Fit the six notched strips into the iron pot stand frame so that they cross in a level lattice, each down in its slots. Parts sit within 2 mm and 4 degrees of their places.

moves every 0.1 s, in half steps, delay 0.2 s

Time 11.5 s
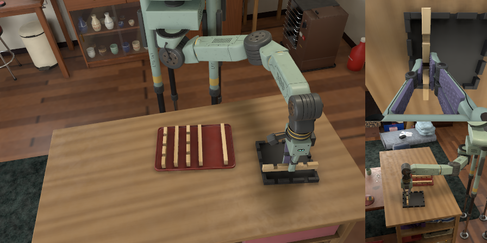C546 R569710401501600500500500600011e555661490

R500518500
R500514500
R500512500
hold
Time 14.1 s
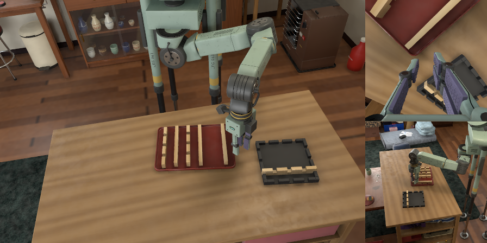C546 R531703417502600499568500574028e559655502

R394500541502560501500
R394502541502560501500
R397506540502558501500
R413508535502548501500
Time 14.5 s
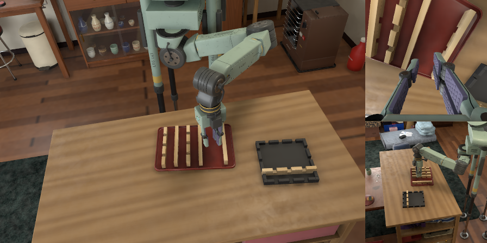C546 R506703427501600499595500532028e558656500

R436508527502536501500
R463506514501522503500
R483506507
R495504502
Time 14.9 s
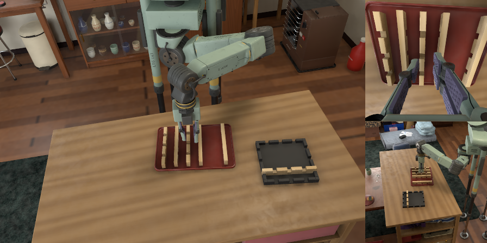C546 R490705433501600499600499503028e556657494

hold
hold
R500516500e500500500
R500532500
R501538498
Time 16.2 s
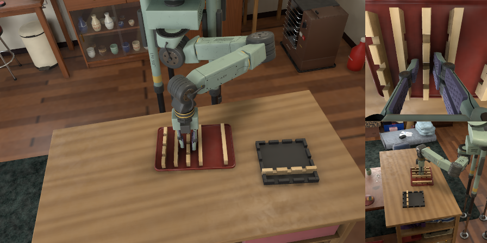C546 R488715434500600500600500499028e557662493

hold
hold
hold
hold
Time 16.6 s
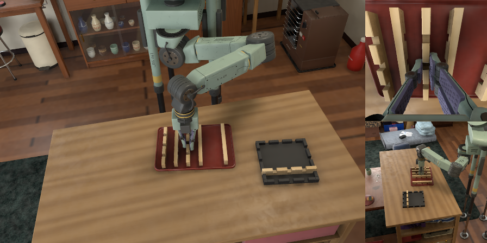C546 R488715434500600500600500499012e557662493

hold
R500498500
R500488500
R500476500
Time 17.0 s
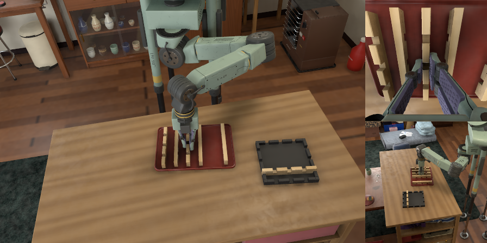C546 R488715434500600500600500499011e557662493

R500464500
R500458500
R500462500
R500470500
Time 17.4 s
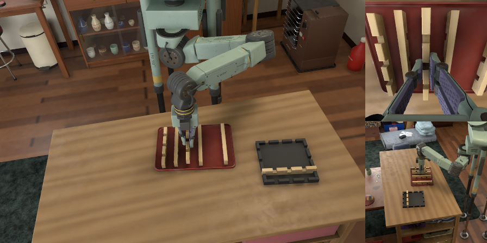C546 R488711434500600500600500499012e556660493

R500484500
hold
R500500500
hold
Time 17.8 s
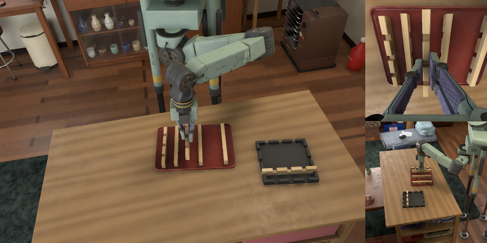C546 R488704434500600500600500499012e555657493

R500498500
R500496500
R500490500
R503484499
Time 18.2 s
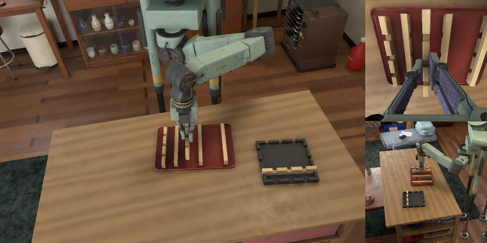C546 R488704434500600500600500499011e555657493

R505478498500498500500
R523484494500488500500
R545492488500474500500
R574498481500458500500e512492536
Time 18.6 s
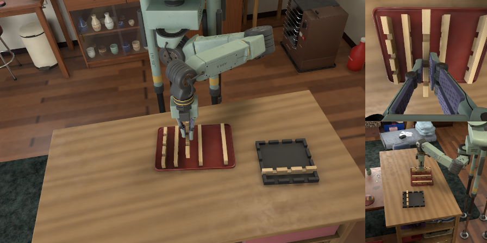C546 R489701434500600500600500499011e555656493

R595498476500446500500e515490544
R608498472500438500500e515494544
R611500471500438500500e511496535
R609500470499438497500e507494529
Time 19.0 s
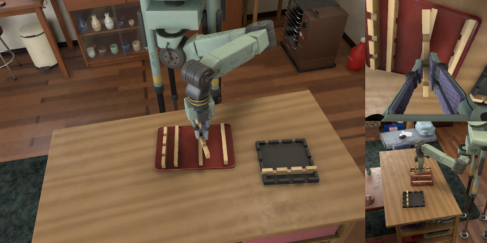C546 R503700430500600500596500527011e558654500

R611500471499438497500e505494521
R611500471498438499500e503496515
R608500472498438499500
R609500470499436497500
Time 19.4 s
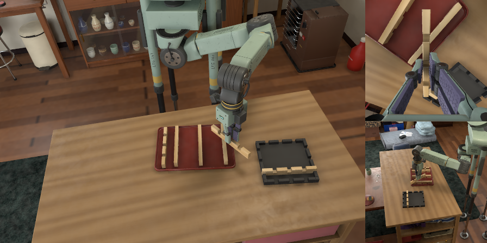C546 R527700424499600500573500568011e560654507

R606502471499440497500
R606508471498440499500
R601516472498442499500
R578522478499456497500
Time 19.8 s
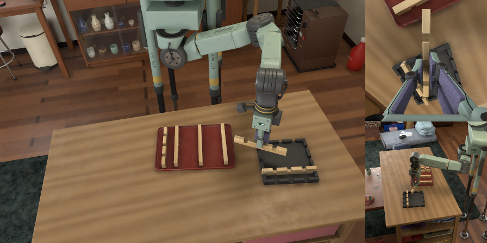C546 R548700418499600500540500592011e559654506

R551524484499470497500
R524518493499486497500
R506510497
R499504497
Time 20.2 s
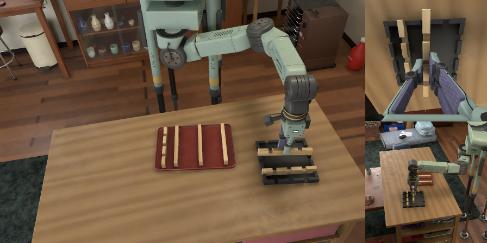C546 R568704413500600499502501600011e559656502

R498502499500500500500
R500500500
hold
R500500500
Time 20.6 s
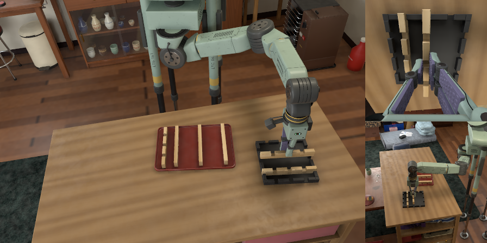C546 R569705413501600499500501600011e559657502

R500508500
R499518502
R501522503499500502500
R500520500
R500520500
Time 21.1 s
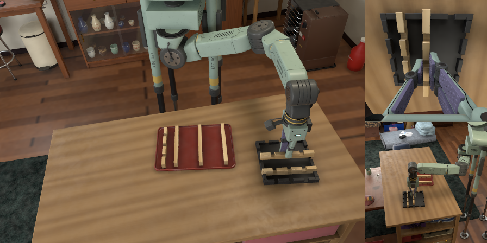C546 R569707413500600499500501600011e560658502

R500518500
R500514500
R500512500
hold
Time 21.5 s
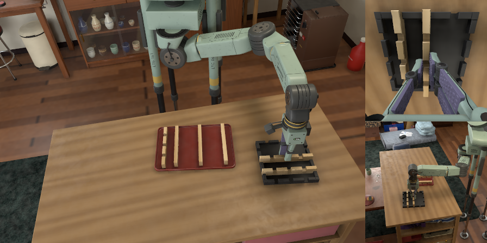C546 R569712413500600499500501600011e561660503

hold
hold
R500502500500500500514
R500502500500500500508
hold
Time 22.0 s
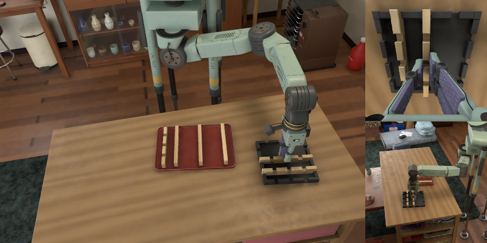C546 R569713413500600499500501600011e561661503

hold
R500494500500500500509
R500486500
R497472501
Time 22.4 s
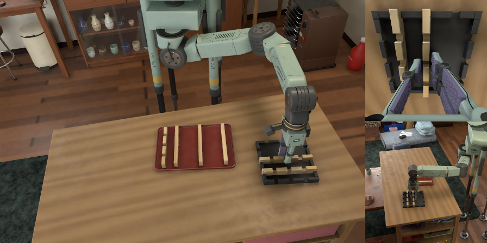C546 R569713413500600499500501600019e561661503

R490456502500504500500
R468456505500516500500
R434474513500530500500
R404488519500542500500
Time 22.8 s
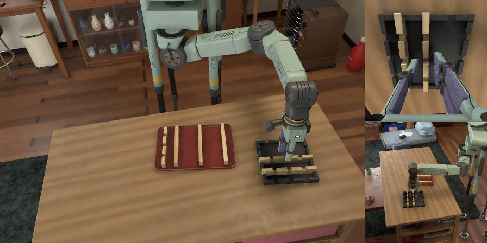C546 R568707413500600499501501600028e560658503

R380496524500552500500
R370498526502558501500
R370500526502560501500e496490495
R365500528502562501500
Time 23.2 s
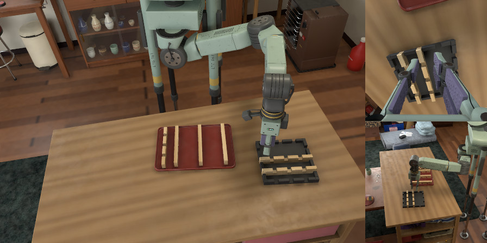C546 R549703417500600498530502595028e560655506

R368500527502560501500
R369502525502558501500
R366502526502560501500
R368500527502560501500
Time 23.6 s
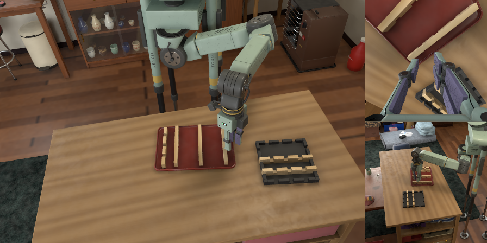C546 R521703422500600499568501574028e559654504

R368500527502560501500
R370502526502558501500e465496438
R376504524501556503500e460496435
R391506521501548503500
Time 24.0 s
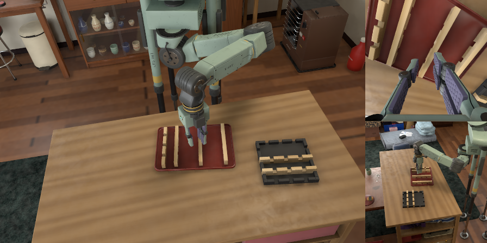C546 R493703428501600500593499537028e554654493

R419510516501536503500
R452510509500522500500
R480506503
hold
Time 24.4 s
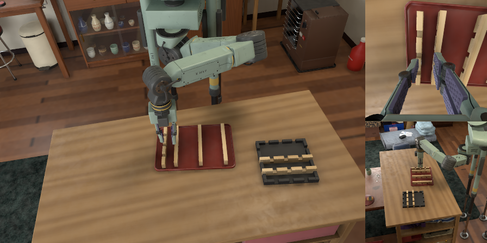C546 R470705433500600500600500502028e546653481

R500500500501500503500
hold
hold
R502516501
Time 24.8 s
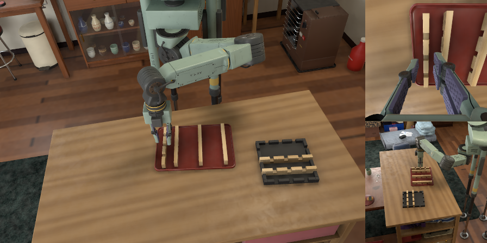C546 R467705433500600500600500498028e545654479

R502530501
R501538498
R500538500
R500530500
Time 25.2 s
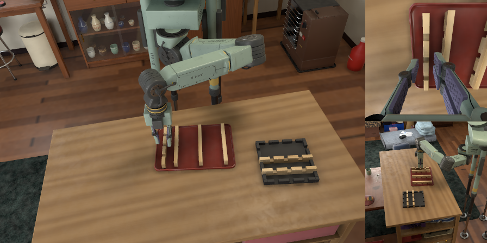C546 R467709433500600500600500498028e545655479

R502518501498498499500
R500508500
hold
hold
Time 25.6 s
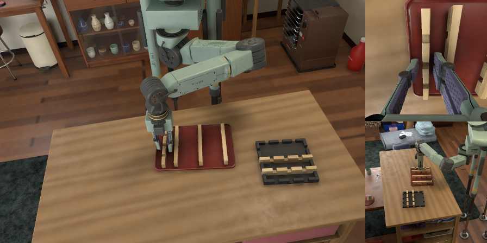C546 R468715433500600500600500499028e546658478

R500500500500500500472
hold
hold
hold
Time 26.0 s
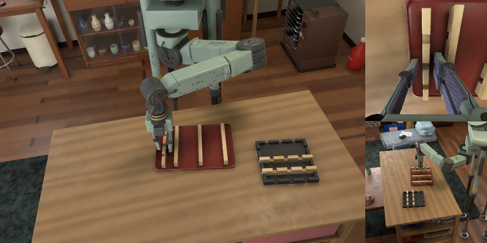C546 R467715433500600499600500499028e546658478

hold
hold
hold
hold
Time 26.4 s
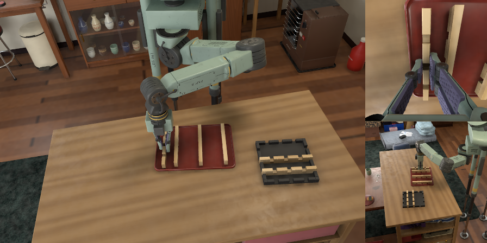C546 R467715433500600499600500499012e546658478

R500498500
R500488500
R500476500
R500462500
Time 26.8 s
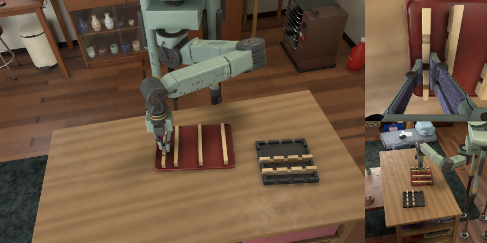C546 R467715433500600499600500499011e546658478

R500456500
R500460500
R500472500
R500484500
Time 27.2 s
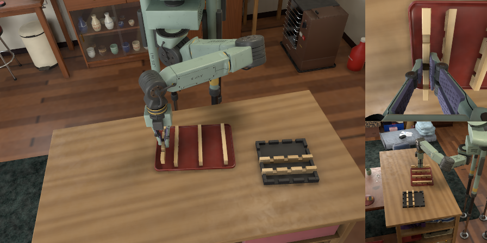C546 R467708433500600499600500499011e545655479

hold
R500500500
hold
R502500501
R509498500500496500500
R523496499500490500500
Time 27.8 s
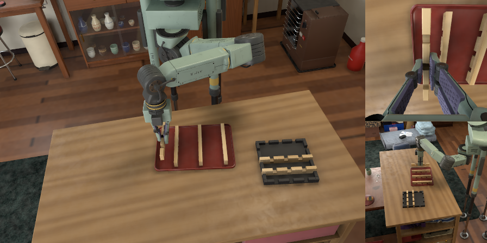C546 R467704433500600499600500499011e545653479

R556492493500476500500
R587490490500462500500e539492562
R610492489500450500500
R624496489500444500500
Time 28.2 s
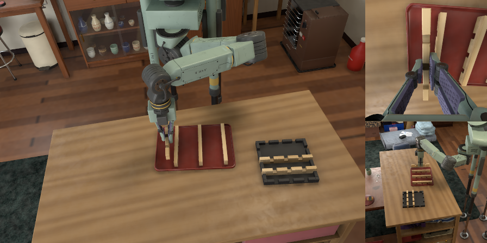C546 R473703433501600499600500508011e548653483

R631498488500442500500
R631500488501442498500
R631500488501440498500
R629500487499440497500e515494556
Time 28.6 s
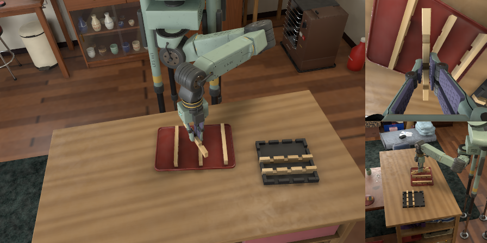C546 R495702431500600499591501541011e557653499

R626500488499444497500e509492546
R626500488499444497500e508496536
R629500487501442498500e506498526
R626502488501444498500
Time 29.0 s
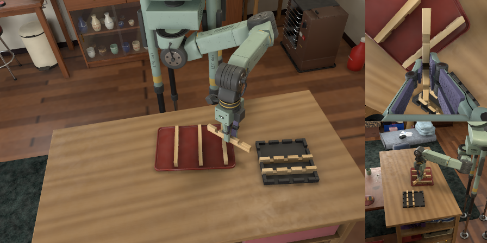C546 R527702428500600500561500579011e561653511

R626508488499442497500
R619516489499446497500
R591522492499458497500
R563524493499472497500
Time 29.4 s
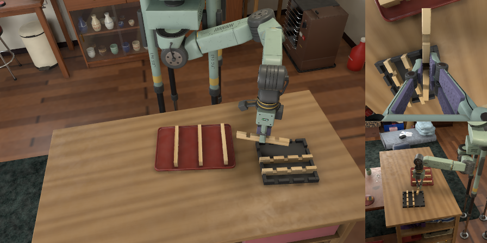C546 R551702426500600501528499596011e562654514

R530518495499488497500
R508508498
R501504498500498500500
hold
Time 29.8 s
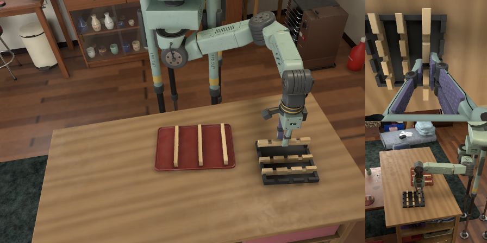C546 R569707424501600501500499600011e563656513

hold
hold
hold
R497508501500502500500
R497516501
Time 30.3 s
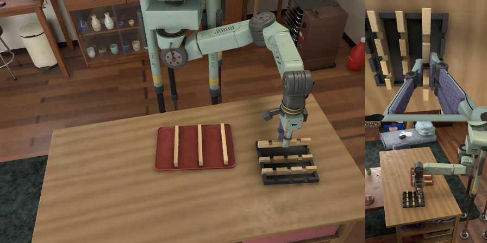C546 R569708424501600501499499600011e563657513

R499522502
R500522500
R500520500
R500518500
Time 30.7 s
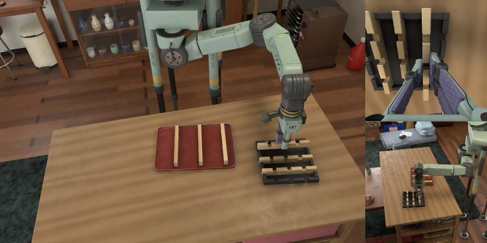C546 R569711424501600501500499600011e563658514

R500514500
R500512500
hold
hold
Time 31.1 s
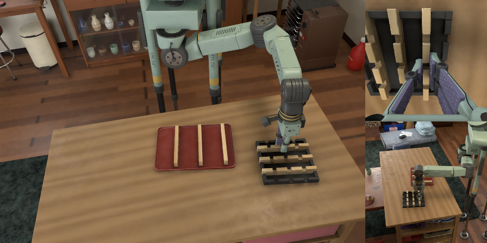C546 R569715424501600501500499600011e564660514

hold
hold
R502502501
hold
hold
R502502501500500500514
R502502501500500500508
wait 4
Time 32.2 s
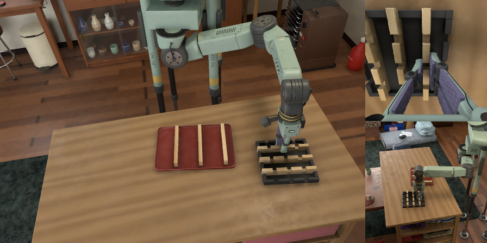C546 R569715424501600500500500600012e564660514

R498492499500500500508
R498482499
R498464499
R496446500500496500500
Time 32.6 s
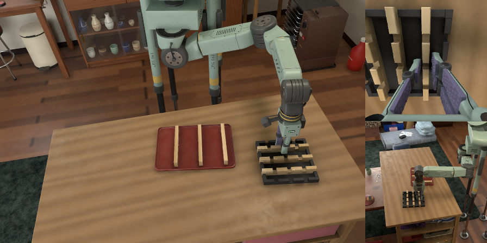C546 R569715424501600501500499600021e564660514

R484446500500486500500
R469466504500472500500
R453486502500458500500
R444496504500448500500
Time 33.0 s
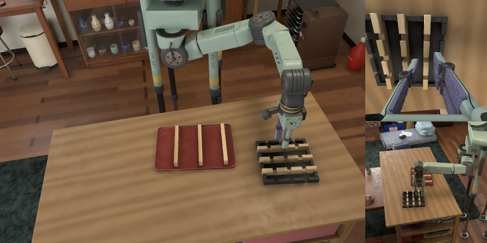C546 R567705424501600500495500600028e562655514

R438498505500444500500e499498502
R436500505499442502500e500502500
R437502503499442502500e498496499
R436500505499440502500e501504494
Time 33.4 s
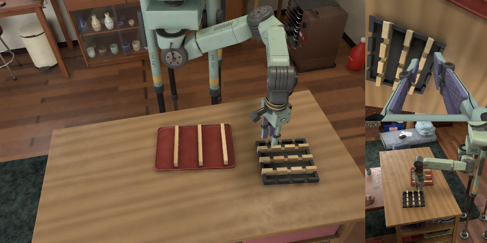C546 R556703425501600500460500592028e561652515

R436498505499440502500e500504491
R436500505501442503500e496496491
R435500504500442500500e498502487
R436502505500442500500e499504486
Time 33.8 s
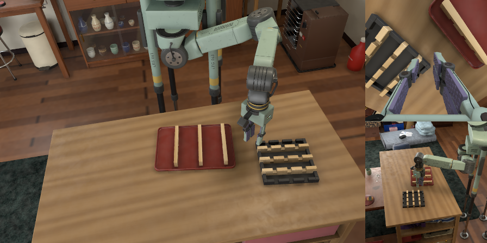C546 R542703426500600500425500566028e561652514

R436502505499442502500e499504486
R439502504499444502500e499508481
R448506504500452500500e498506483
R462510503502464501500e495496488
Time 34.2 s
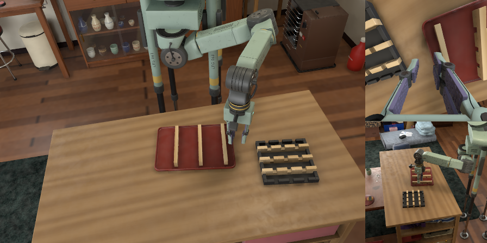C546 R530704427501600500406501535028e560652511

R477508501501478503500
R490504502499490502500
hold
R500502500500500500500
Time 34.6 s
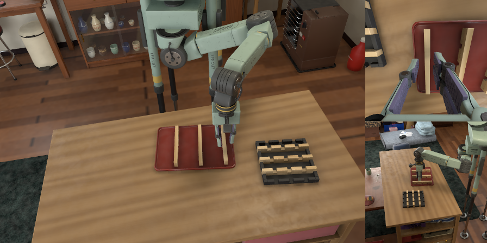C546 R520705428500600500400500502028e560652508

hold
hold
hold
R501510512
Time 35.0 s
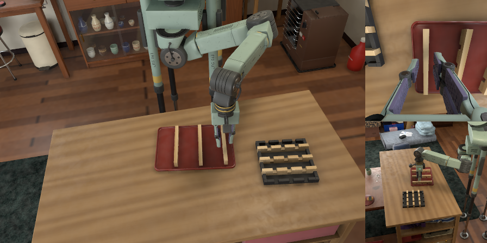C546 R520706428500600500400500501028e560652509

R500522525
R502528530
R501526528
R500520516
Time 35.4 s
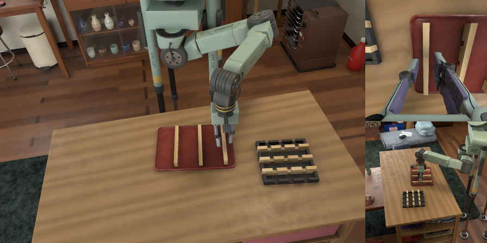C546 R520709431500600500400500501028e561653511

R500514504
hold
hold
R500498500500500500492
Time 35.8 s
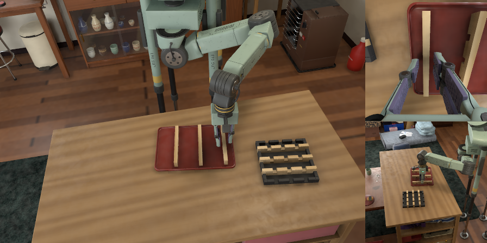C546 R520713434500600500400500501028e562655514

hold
hold
hold
R500500500500500500480
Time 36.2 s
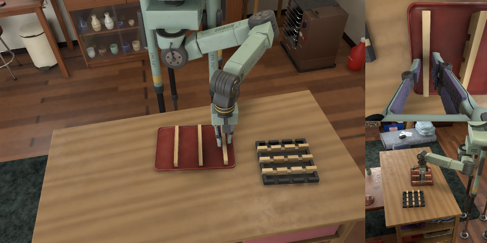C546 R520712434500600500400500501019e562655514

hold
hold
hold
hold
